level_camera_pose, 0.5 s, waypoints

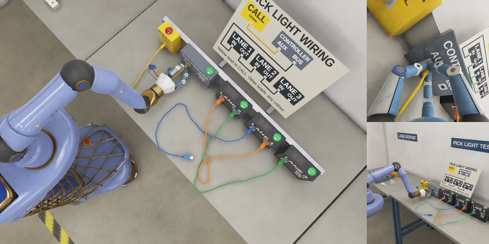R -10 1089 432, 67 21 71, 70 -50 -51, 6, tips 0 -12 146, 6 3 142, -12 7 146. Base. Camera 1143, -1 98 17, 100 1 0
R497772358567521571570450449006t500500500i500500500m500500500 B500500500

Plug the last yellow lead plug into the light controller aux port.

R499772360567520572570450449010t500520488i481490486m525485482
